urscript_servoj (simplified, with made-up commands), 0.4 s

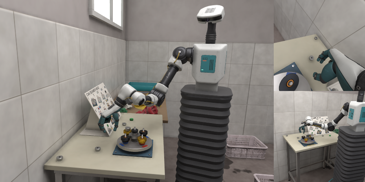R joints 23 21 82 -7 -81 47, 522 -456 956, -1 1 -100, 62 -78 -1, 41, tips 15 19 124, 23 74 125, 6 74 125, -10 40 66, -21 39 59. Torso joints 450. Base. Camera 1445 43 1379, -92 -35 -20, -36 93 2
servoj([0.4029, 0.3698, 1.4381, -0.1211, -1.4179, 0.8192])
rq_move(147)
set_thumb([0.015, 0.019, 0.124])
set_index([0.023, 0.074, 0.125])
set_middle([0.006, 0.074, 0.125])
set_ring([-0.010, 0.040, 0.066])
set_little([-0.021, 0.039, 0.059])
set_torso([0.450])
set_base([0.000, 0.000, 0.0000])

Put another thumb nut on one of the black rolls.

servoj([0.5294, 0.4655, 1.1466, 0.2161, -1.0893, 0.3045])
rq_move(146)
set_thumb([0.014, 0.018, 0.124])
set_index([0.023, 0.075, 0.125])
set_middle([0.007, 0.075, 0.125])
set_base([0.000, 0.000, -0.0004])
